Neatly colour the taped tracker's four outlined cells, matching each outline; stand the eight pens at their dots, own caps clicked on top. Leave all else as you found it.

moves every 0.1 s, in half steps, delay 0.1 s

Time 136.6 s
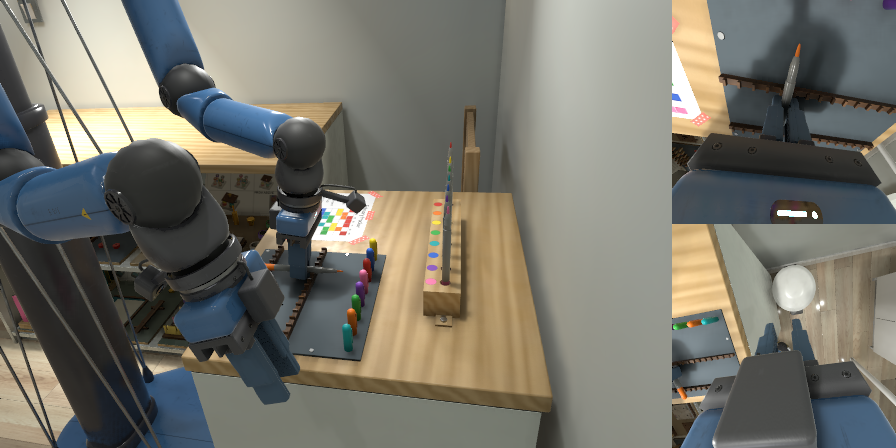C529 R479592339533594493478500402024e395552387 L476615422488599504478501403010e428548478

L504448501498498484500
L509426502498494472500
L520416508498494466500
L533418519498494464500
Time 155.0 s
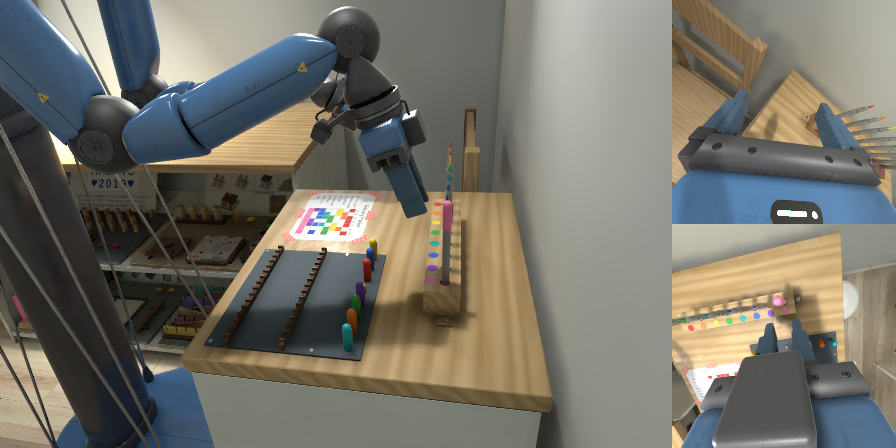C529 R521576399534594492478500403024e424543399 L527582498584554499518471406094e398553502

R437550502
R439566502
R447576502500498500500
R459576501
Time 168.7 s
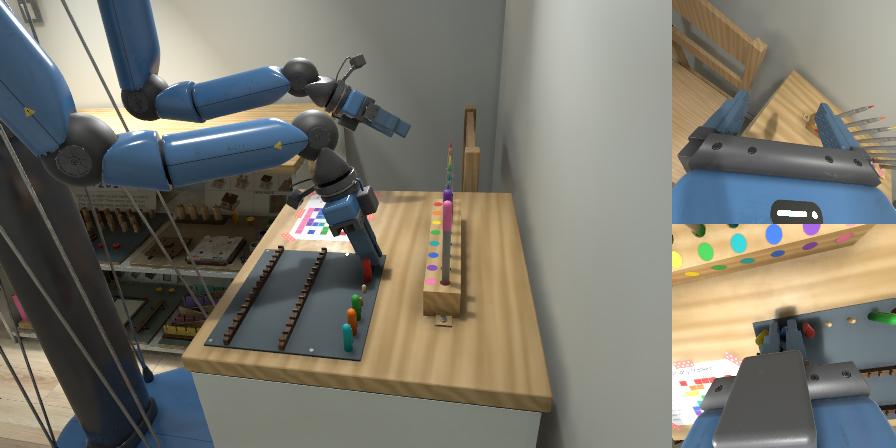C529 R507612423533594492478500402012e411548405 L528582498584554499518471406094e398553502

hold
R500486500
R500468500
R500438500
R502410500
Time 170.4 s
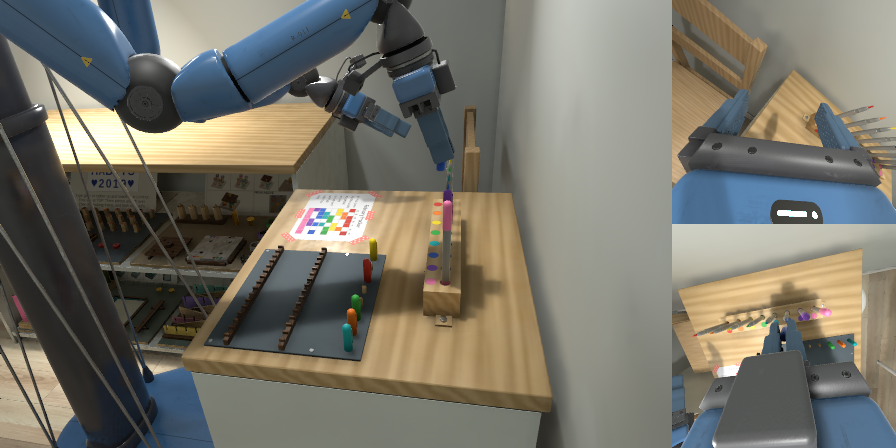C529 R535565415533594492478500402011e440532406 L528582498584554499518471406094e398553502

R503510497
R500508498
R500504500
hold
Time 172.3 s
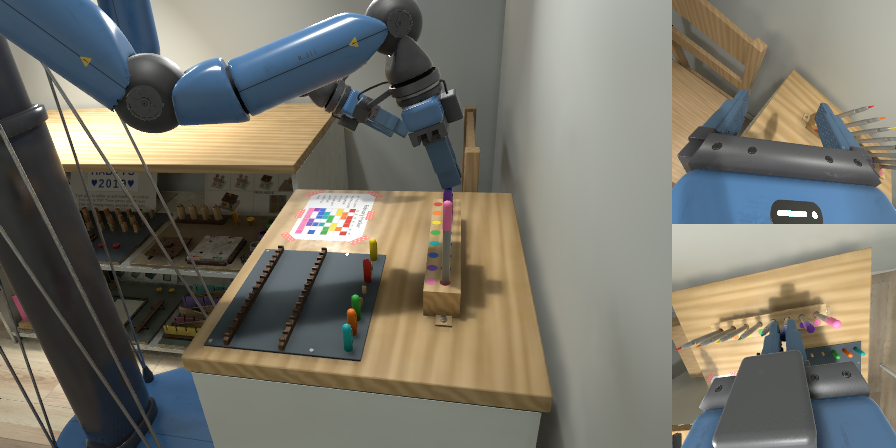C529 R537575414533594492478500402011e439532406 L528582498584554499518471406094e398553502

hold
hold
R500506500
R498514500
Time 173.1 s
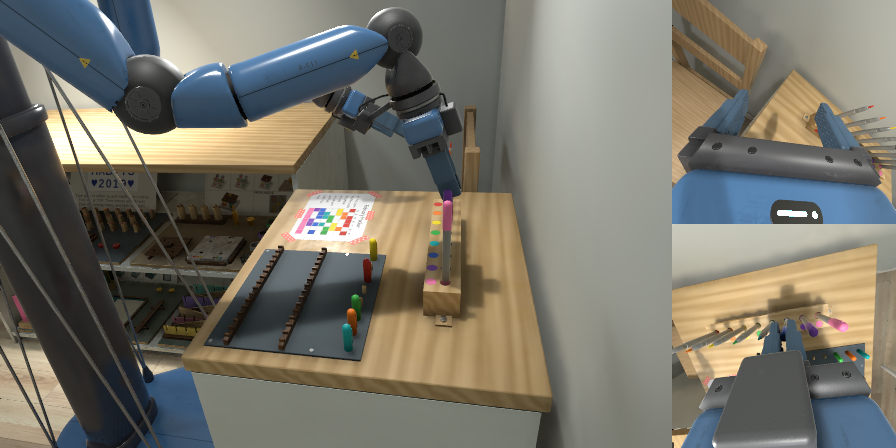C529 R537579414534594492478500402011e439532406 L527582498584554499518471406094e398553502

R496528499
R496534499
hold
hold
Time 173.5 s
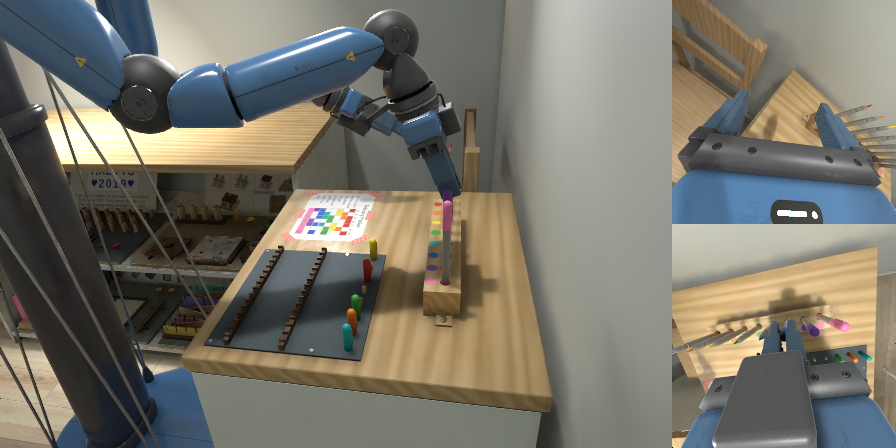C529 R537579414536593492478500403011e438532406 L527581498584554499518471406094e398553502

R497522497
R497510497
R500500498
R500490500
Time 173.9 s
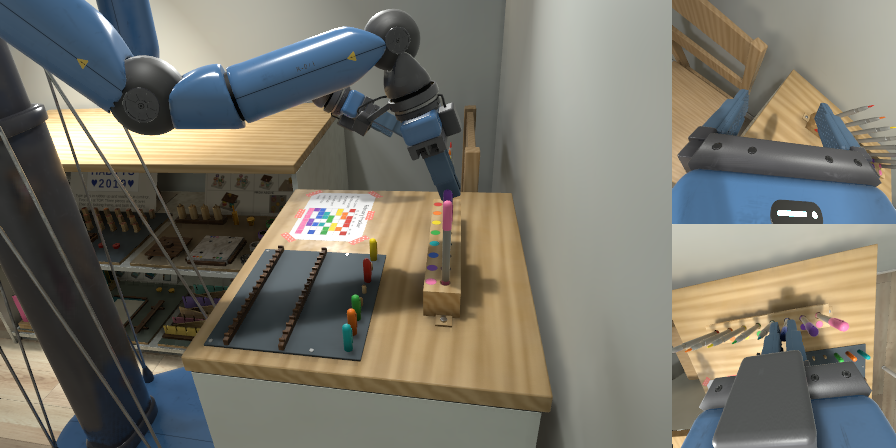C529 R537579414534594492478500402011e438533406 L527582498584554499518471406094e398553502

R500486500
R498486500
hold
hold
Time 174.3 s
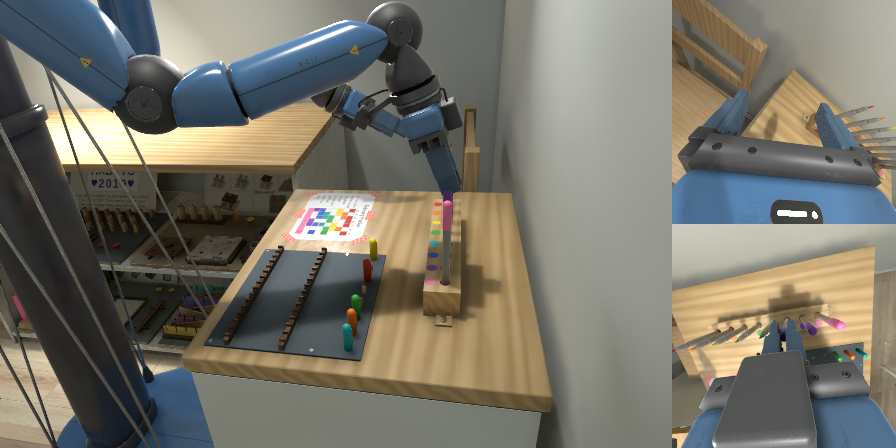C529 R537577414534594492478500402011e439532406 L528582498584554499518471406094e398553502

hold
hold
hold
R500498500
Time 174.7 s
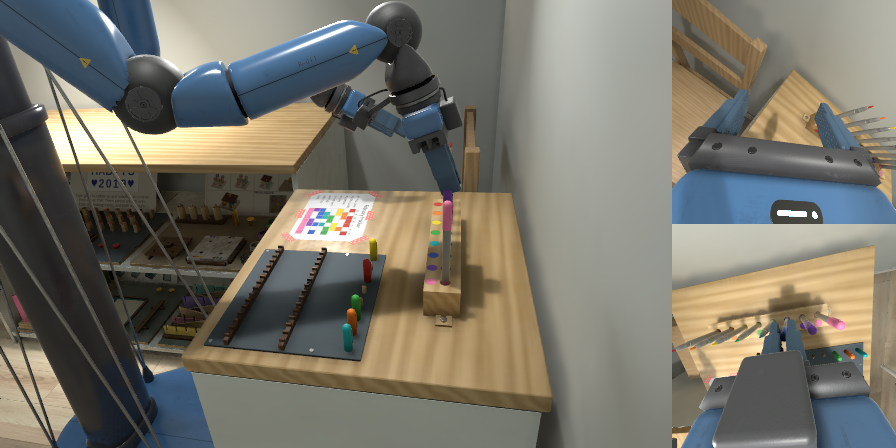C529 R537577414533594492478500402011e439532406 L528582498584554499518471406094e398553502

hold
hold
R500506500
R500512500
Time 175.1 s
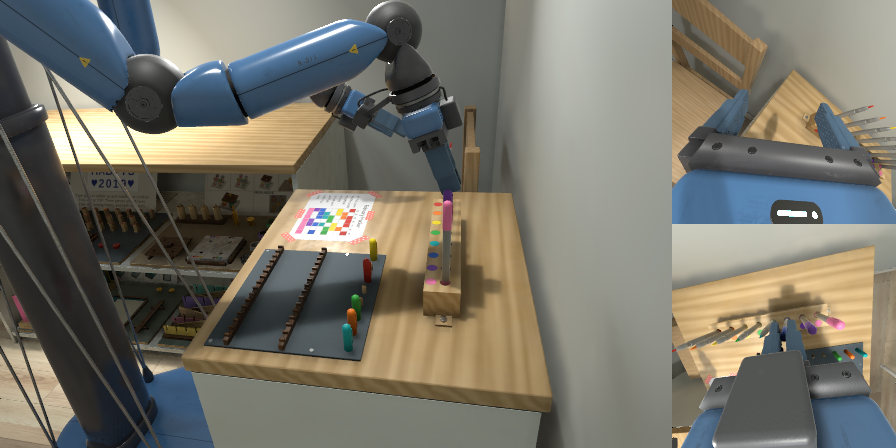C529 R537577414533594492478500402011e439532406 L527582498584554499518471406094e398553502

R500510500
R500506500500500500513
hold
hold
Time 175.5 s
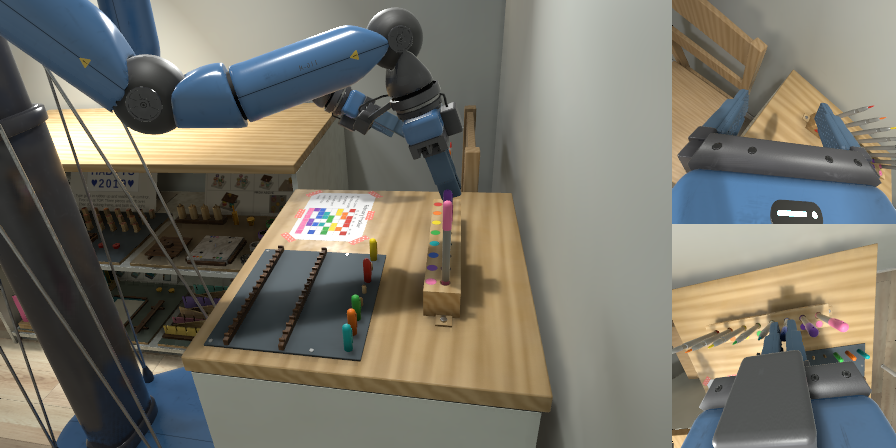C529 R537579414533594492478500402011e439532406 L528582498584554499518471406094e398553502

hold
hold
hold
hold
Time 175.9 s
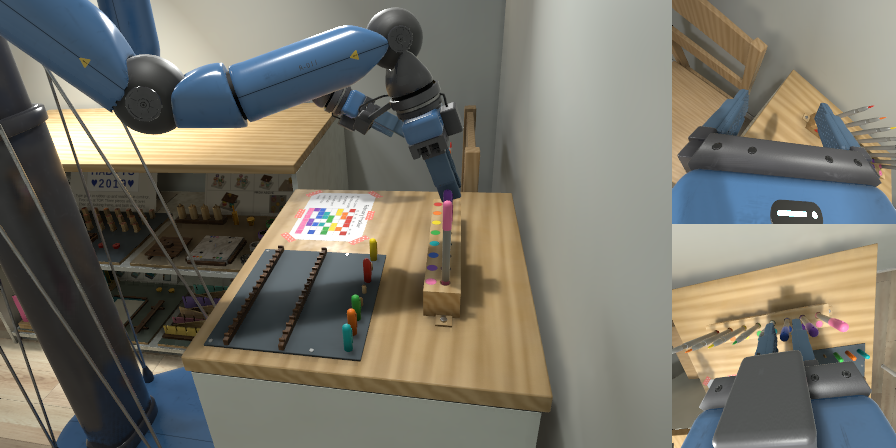C529 R537579414533594492478500402024e439532406 L528582498584554499518471406094e398553502

hold
R492498502
R484496504
R469490507
R455486508
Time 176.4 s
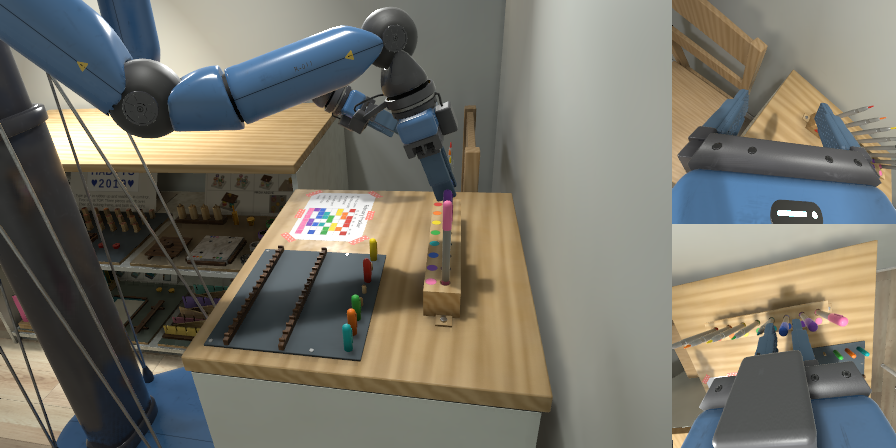C529 R534579415533594492478500403024e437534406 L528582498584554499518471406094e398553502

R447488502
R446492490
R447504465
R448518442
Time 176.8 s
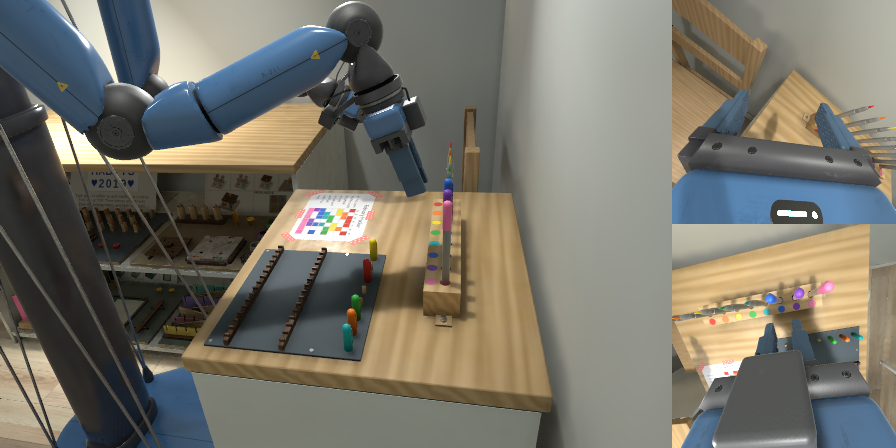C529 R523576413534594492478500402024e428540405 L527582498584554499518471406094e398553502

R447532430
R446542426
R448544426500498500500
R449546428
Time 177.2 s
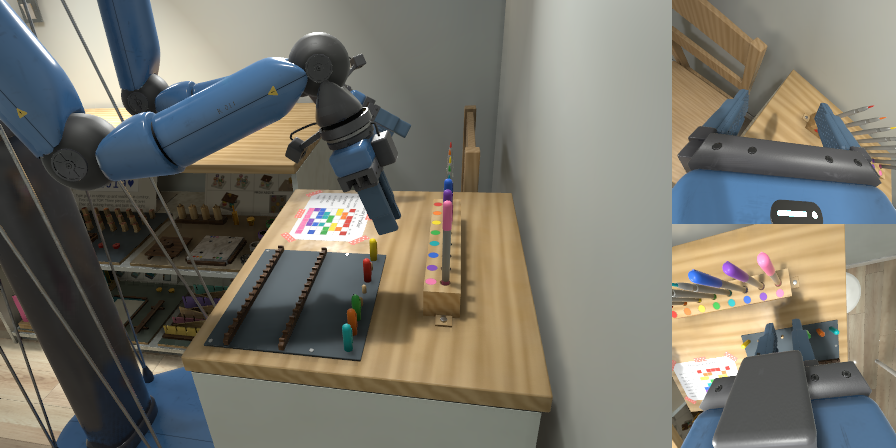C529 R511584398534594493478500402024e416547399 L528582498584554499518471406094e398553502

R447548428
R449548429
R455546438
R464546451
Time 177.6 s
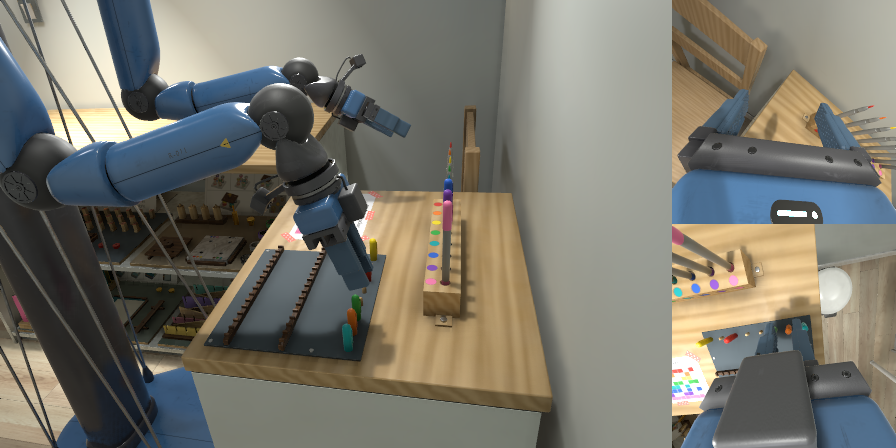C529 R501593384534594493479501402024e403551394 L527582498584554499518471406094e398553502

R479540470
R491530488
R497518497
R500508500
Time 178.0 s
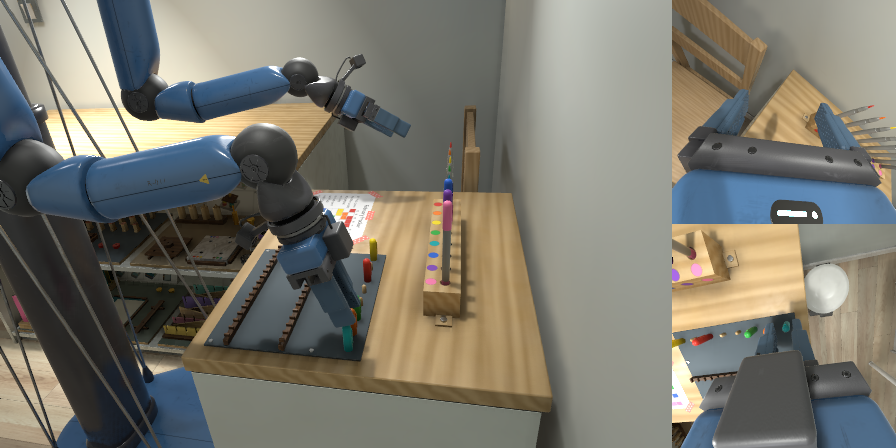C529 R496603376533594493479500402024e398552393 L527582498584554499518471406094e398553502

R500502500
hold
hold
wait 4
R500508500
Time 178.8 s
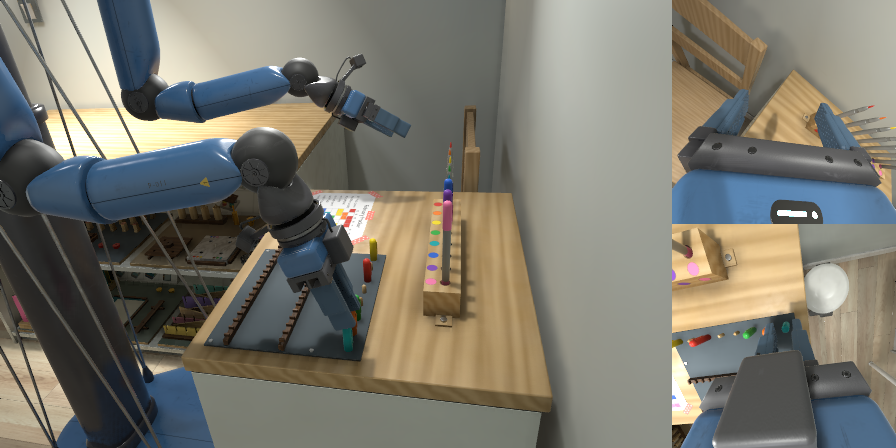C529 R496603376533594493479500402024e397552394 L528582498584554499518471406094e398553502

R502520498
R502532498
R500540500
R500532500
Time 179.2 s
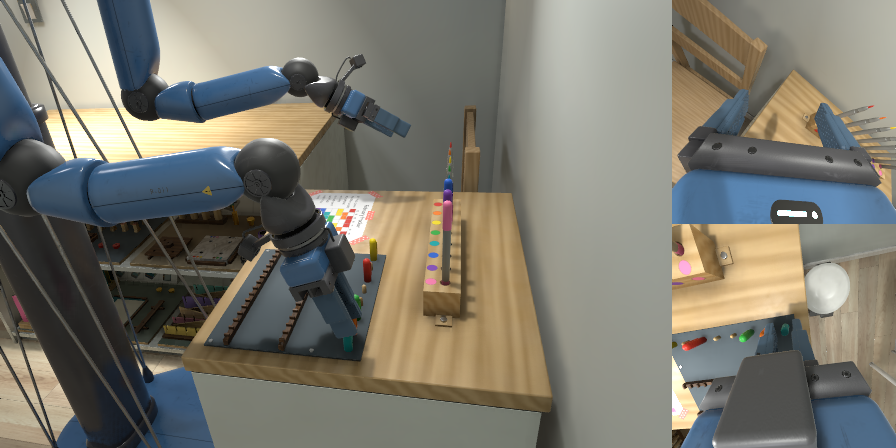C529 R496607376533594493479500402024e398552393 L527582498584554499518471406094e398553502

R500516500
R500506500
hold
hold
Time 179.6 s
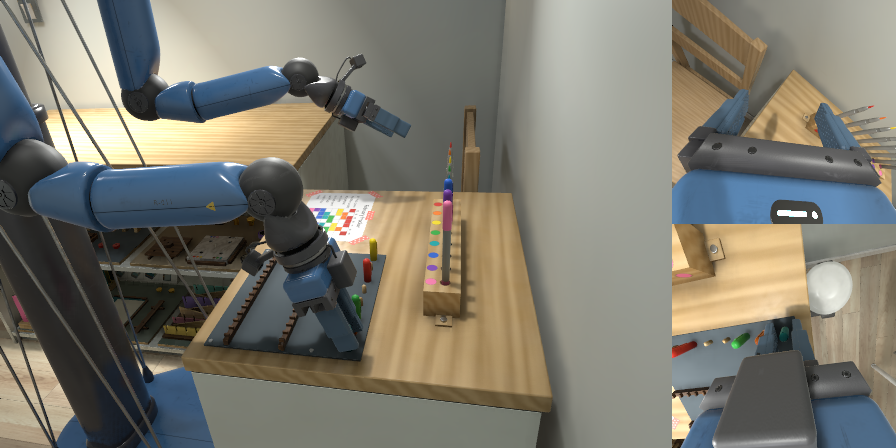C529 R496612376534594493479500402024e398552393 L528582498584554499518471406094e398553502

R498498500500500500476
hold
R500500500
hold
hold
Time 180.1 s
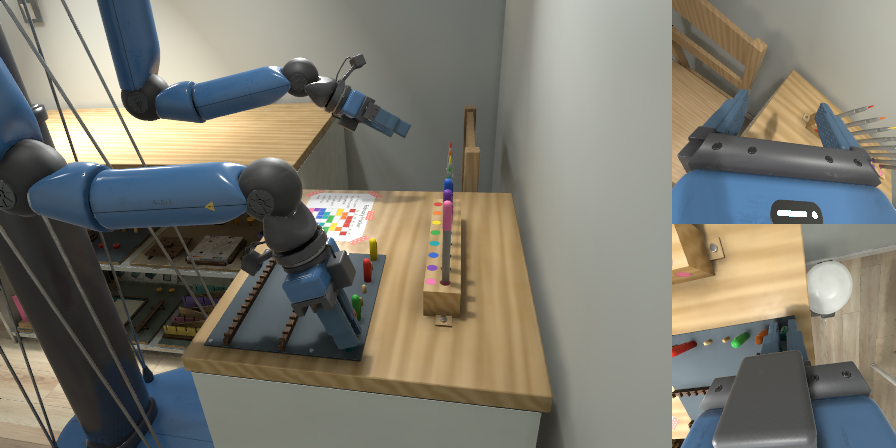C529 R496612376534594493479500402012e398552393 L527582498584554499518471406094e398553502

hold
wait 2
R500488500
R500470500
R503442503
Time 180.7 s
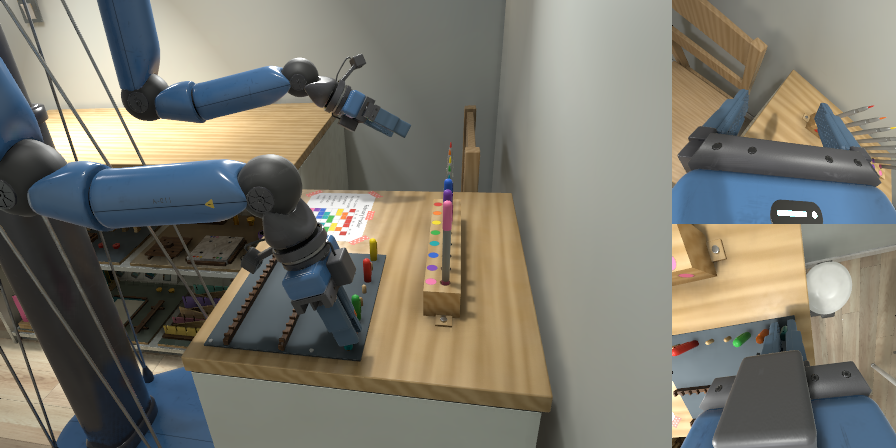C529 R496610376534594493479500402011e398552393 L528582498584554499518471406094e398553502

R506416509
R516406525
R526410543
R536416558
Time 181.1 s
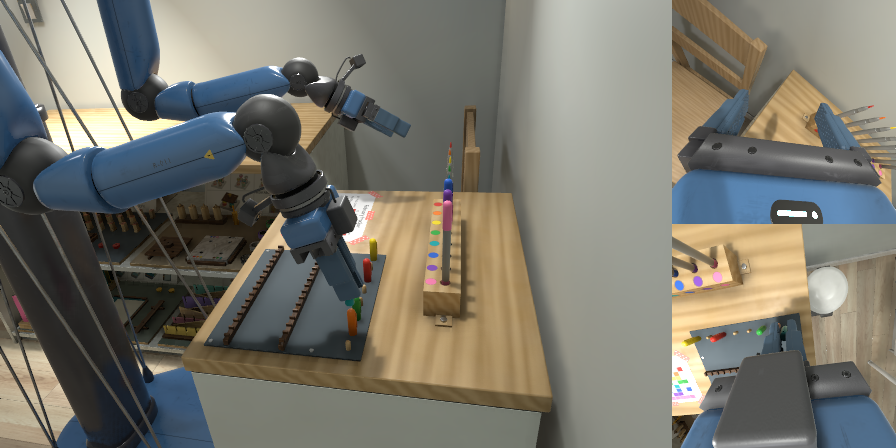C529 R499592380534594493479500402011e400552394 L527582498584554499518471406094e398553502

R539420565
R542424568
R545428570
R545438574
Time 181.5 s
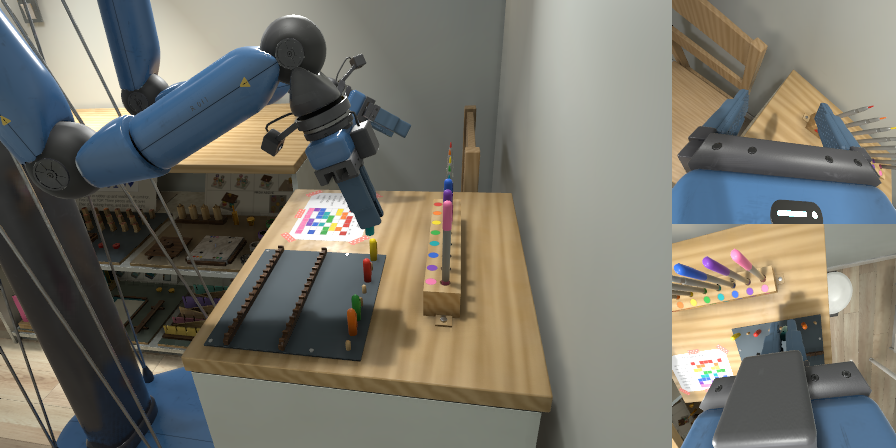C529 R506577393534594493479500402011e411549396 L528582498584554499518471406094e398553502

R549450579
R558466583
R568480581
R576492571
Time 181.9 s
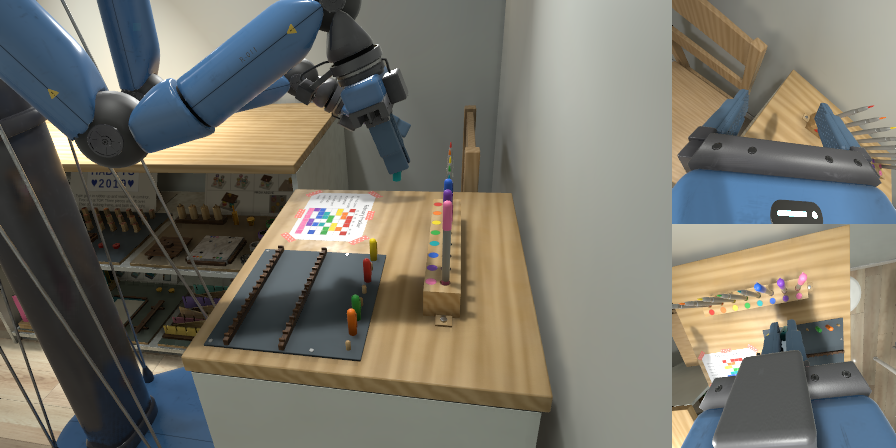C529 R519565412533594493479500402011e425542403 L527582498584554499518471406094e398553502

R579498558500502500500
R567502534
R552504513
R533510501
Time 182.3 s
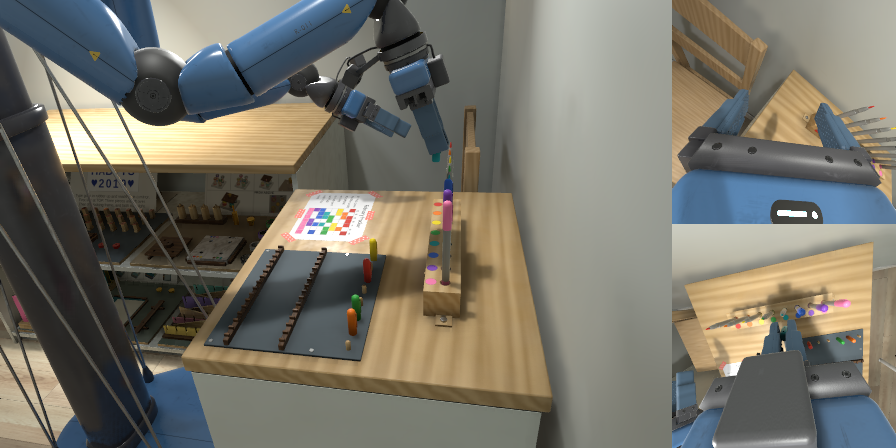C529 R534565423532594492477499403011e440531410 L528582498584554499518471406094e398553502

R516512496
R505512497
R502508498
hold
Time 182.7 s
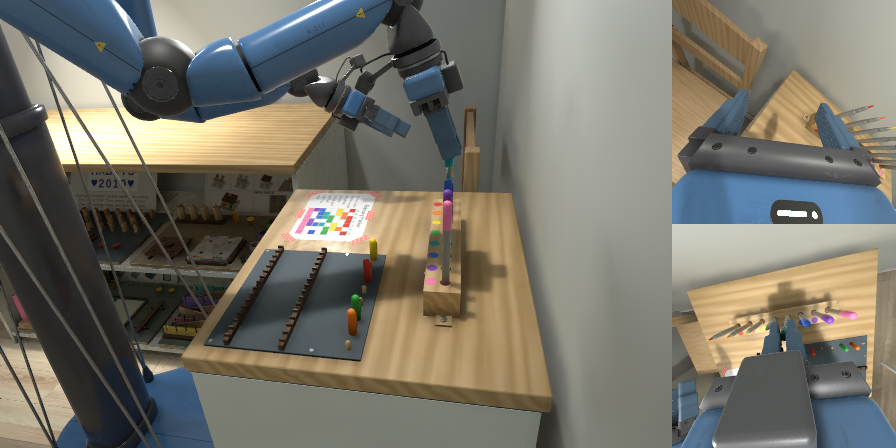C529 R539567423533594492478500403011e443528410 L527582498584554499518471406094e398553502

hold
hold
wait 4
R500504500
R502510500502502500500
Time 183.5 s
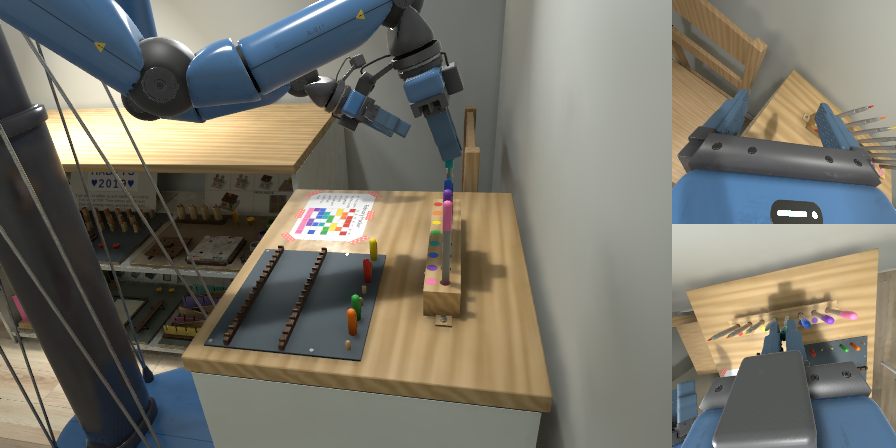C529 R539568423533594492478500403011e443528410 L528582498584554499518471406094e398553502

R502516498
R500520498
R498522500
R498522500
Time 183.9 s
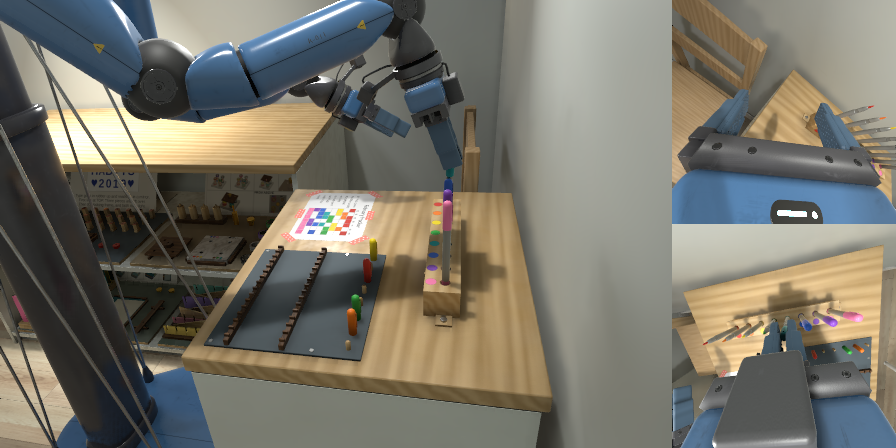C529 R539572423533594493477501403011e442529410 L528582498584554499518471406094e398553502

R500518500
R500510500
R500504500
hold
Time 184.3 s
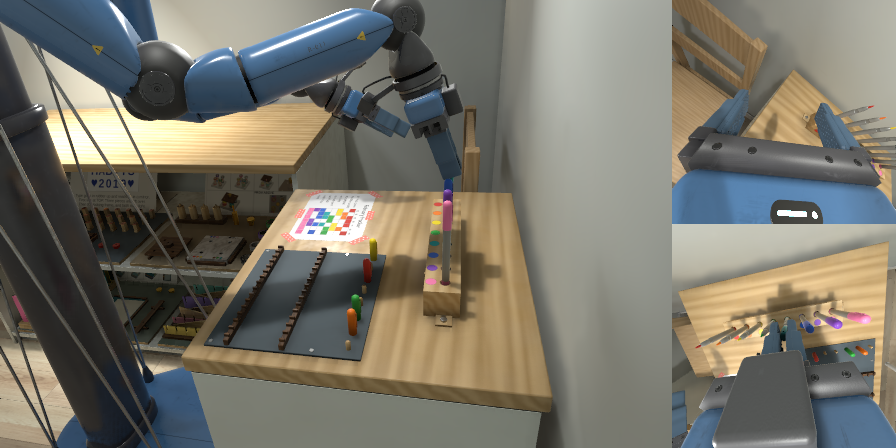C529 R539575423533594493477501403011e442529410 L528582498584554499518471406094e398553502

hold
hold
R500506500
R500514500
R500518500
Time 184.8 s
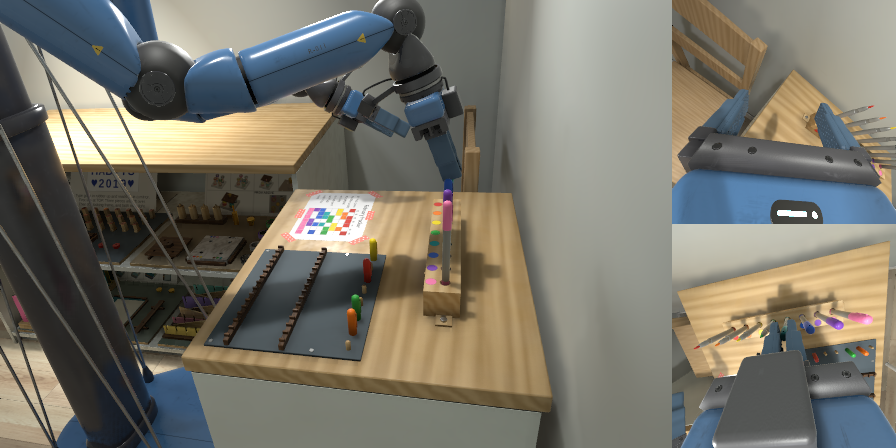C529 R539576423533594493477501403011e442529410 L527582498584554499518471406094e398553502

R498518500
R498520500
R500522500
R498528498
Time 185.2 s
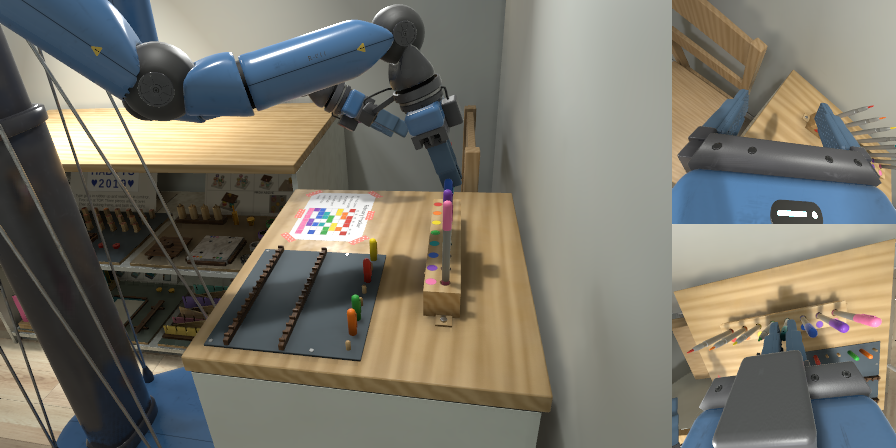C529 R539579423534594493477501403011e441529410 L527582498584554499518471406094e398553502

R498532498
hold
hold
R498522498
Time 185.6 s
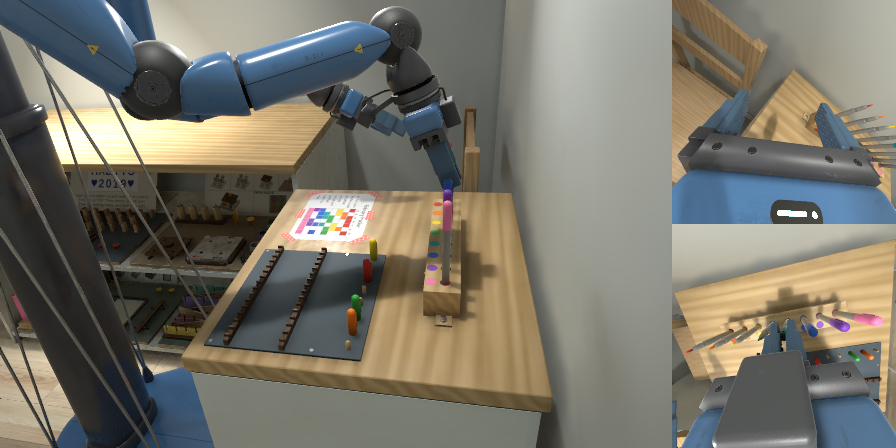C529 R539579423535593493477501403011e441529410 L527581498584554499518471406094e398553502

R498510498
R500500498
R500490498
R500486500500500500500
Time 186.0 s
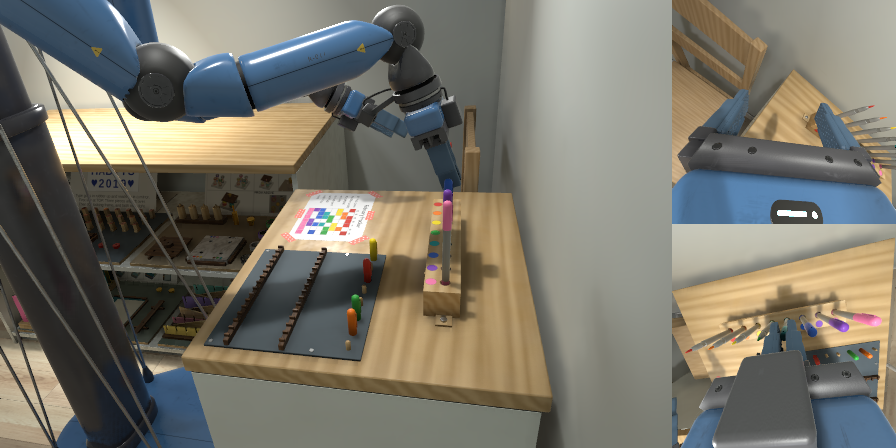C529 R539579423533594493477501403011e441530410 L528582498584554499518471406094e398554502

R498486500
R498490500
hold
hold
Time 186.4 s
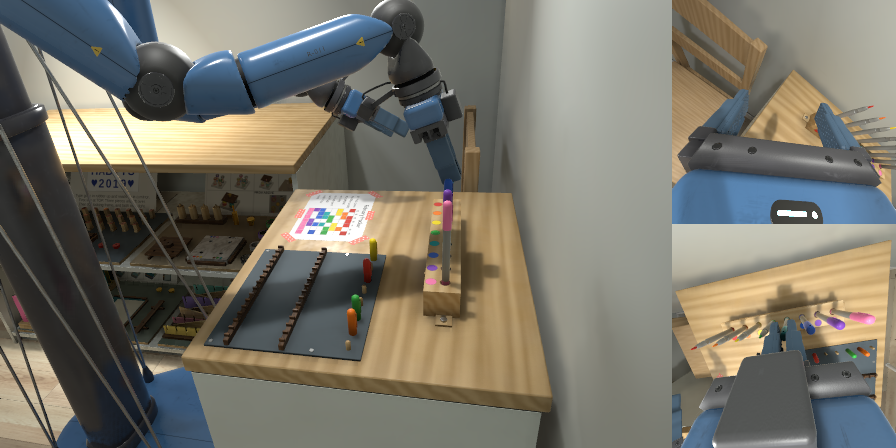C529 R539577423533594493477500403011e441530410 L527582498584554499518471406094e398553502

hold
hold
hold
hold
R500506500
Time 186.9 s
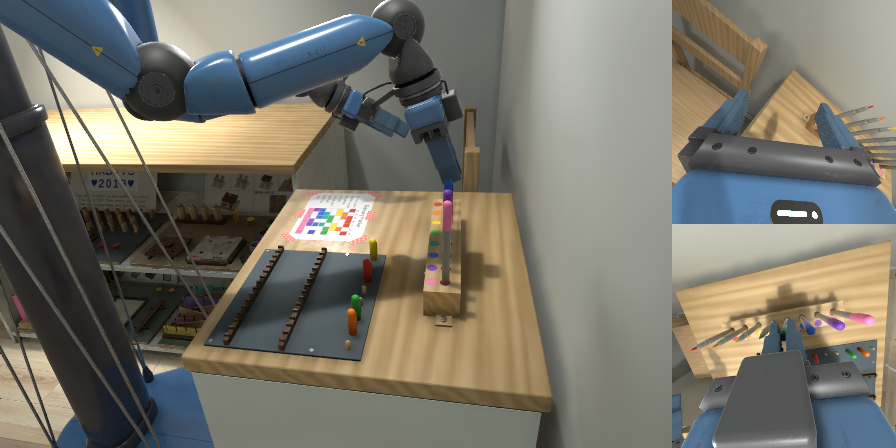C529 R539577423533594493477500403011e441529410 L528582498584554499518471406094e398553502

R500512500
R500510500
R500508500500500500513
hold
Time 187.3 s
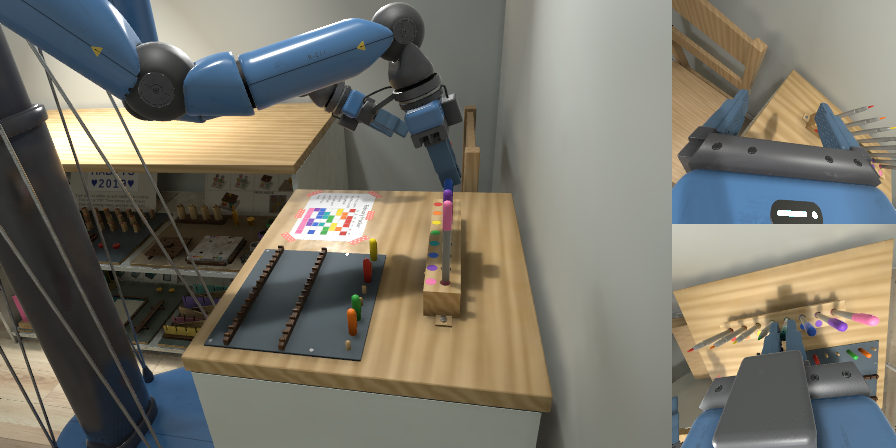C529 R539579423533594492477500403011e441530410 L528582498584554499518471406094e398553502

hold
hold
hold
hold
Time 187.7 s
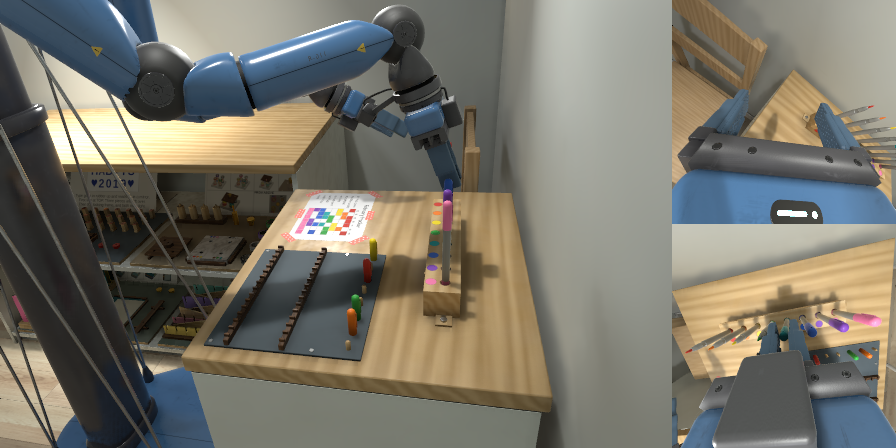C529 R539579423533594492477500403024e441530410 L527582498584554499518471406094e398553502

hold
hold
R498498500
R492496502
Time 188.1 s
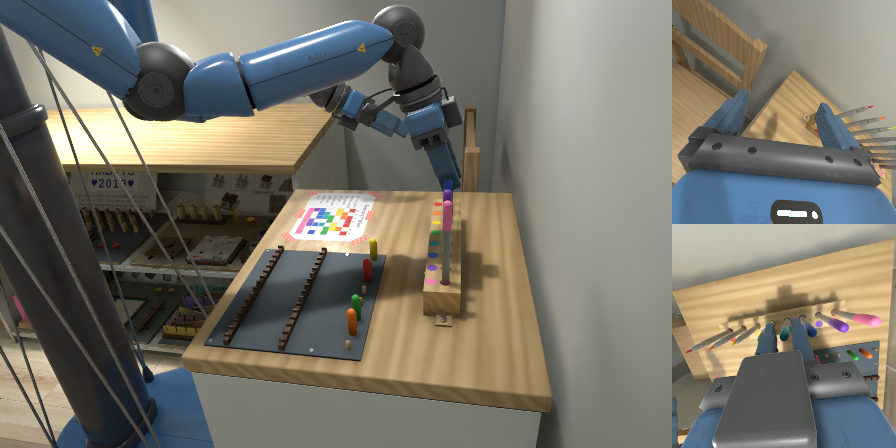C529 R539579423533594492477500403024e441530410 L528582498584554499518471406094e398553502

R482494504
R467490508
R451488509
R445488500
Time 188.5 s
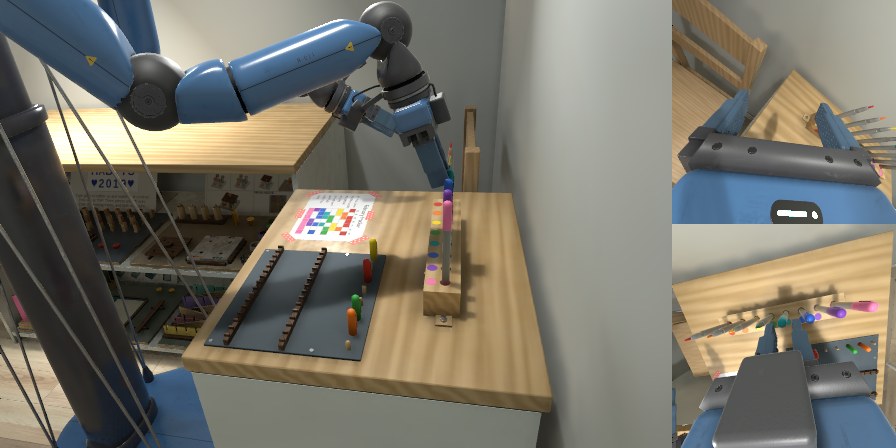C529 R533577424533594493477501403024e438533410 L528582498584554499518471406094e398553502

R444494486
R442512460500498500500
R441528438
R441542427
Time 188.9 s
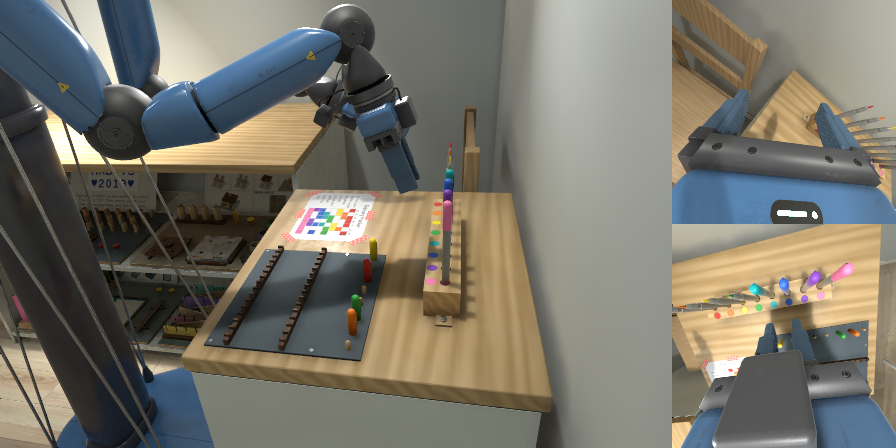C529 R521578418534594493478501403024e427541407 L527582498584554499518471406094e398553502

R440550427
R441554429
R444554433
R449556440
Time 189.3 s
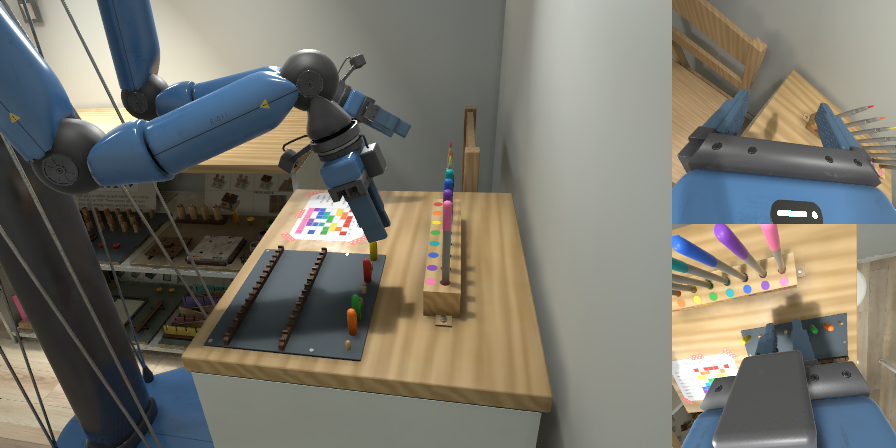C529 R508589402534594493478501403024e411548400 L528582498584554499518471406094e398553502

R457556448
R474548465
R488538482
R495524495
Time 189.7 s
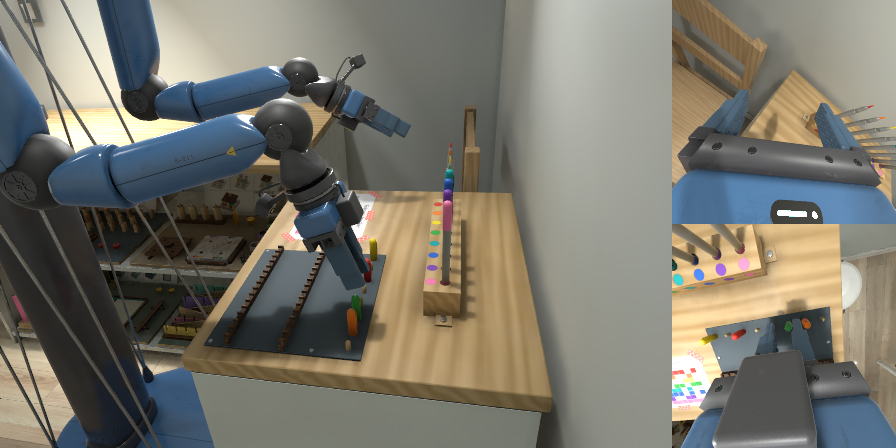C529 R500601392534594493478501403024e401552396 L527582498584554499518471406094e398553502

R498510500500498500500
R500502502
R500500500
hold
hold
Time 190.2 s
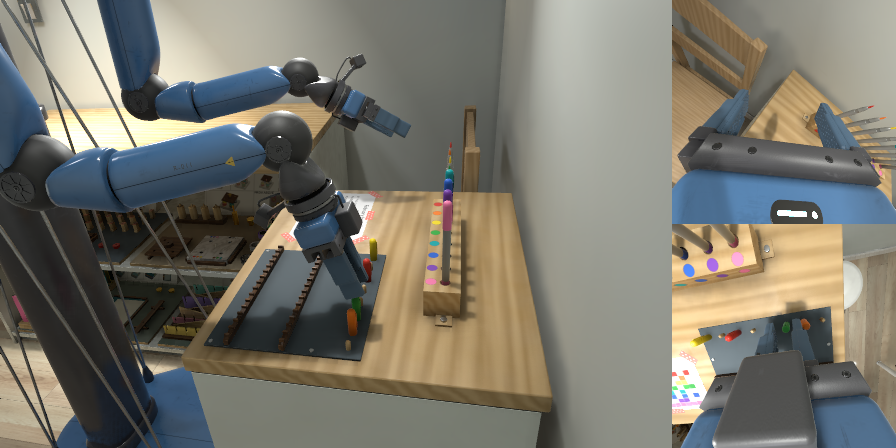C529 R499603392534594493479501402024e400552396 L527582498584554499518471406094e398553502

hold
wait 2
R500508500
R502520498
R502532498
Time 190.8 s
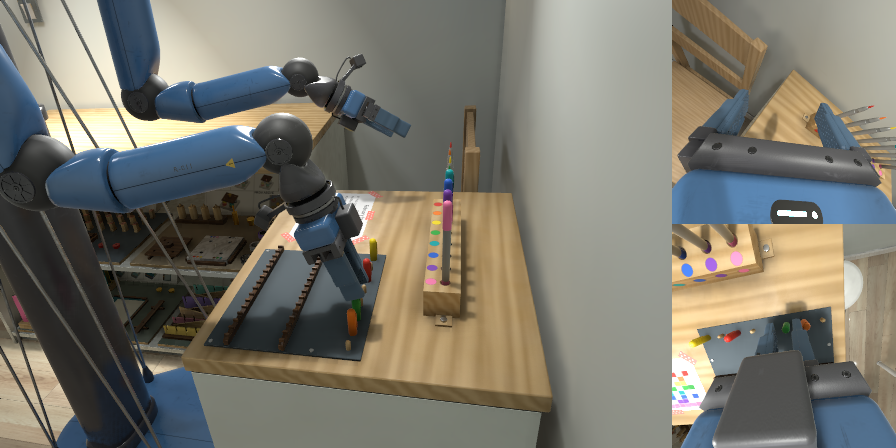C529 R500604392534594493479501402024e400552396 L527582498584554499518471406094e398553502

R500540498
R500532500
R500518500
hold
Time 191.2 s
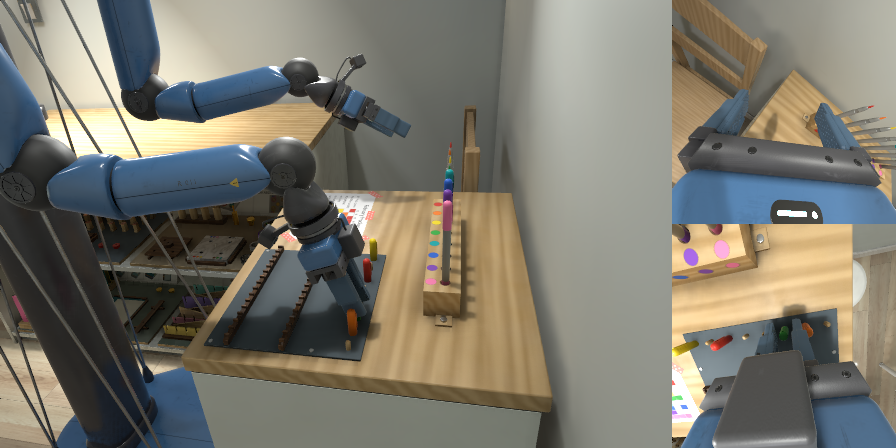C529 R500611392534594493478501402024e400552396 L528582498584554499518471406094e398553502

hold
R498498500500500500476
hold
R500500500
hold
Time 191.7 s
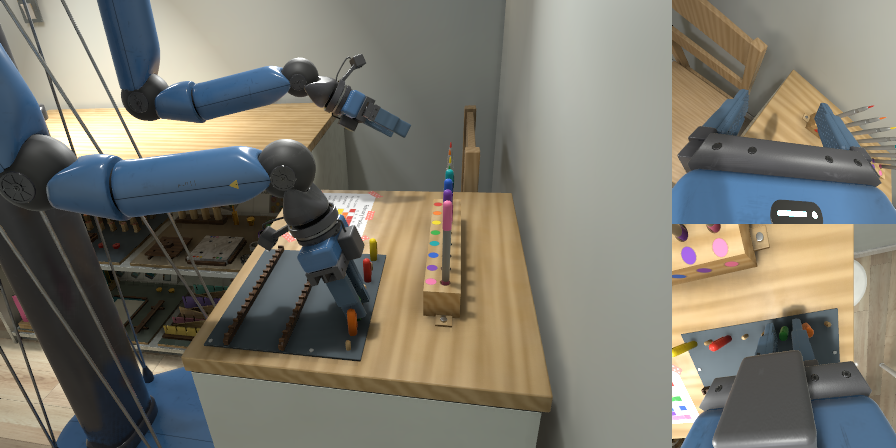C529 R500612392534594493479501402024e400552396 L527582498584554499518471406094e398553502

hold
hold
hold
hold
R500488500
